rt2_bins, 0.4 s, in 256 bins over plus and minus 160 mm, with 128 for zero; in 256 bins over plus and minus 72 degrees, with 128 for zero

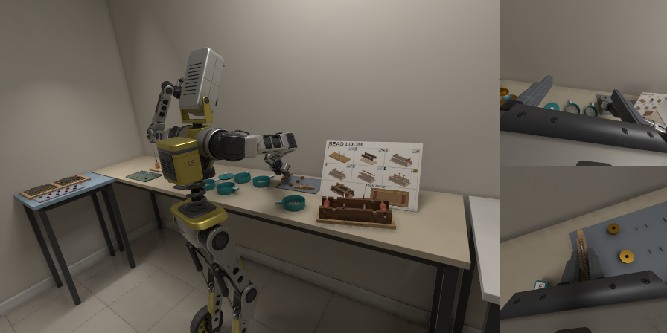R 603 45 46, 70 11 -71, 15 -99 0, 17. L 298 384 525, 90 -4 -43, 4 -98 18, 110. Base. Camera -473 -974 592, 59 75 -31, 76 -64 -11

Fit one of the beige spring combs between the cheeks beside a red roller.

0 128 128 165 128 128 128 255 128 128 128 128 128 128 0 128 128 128
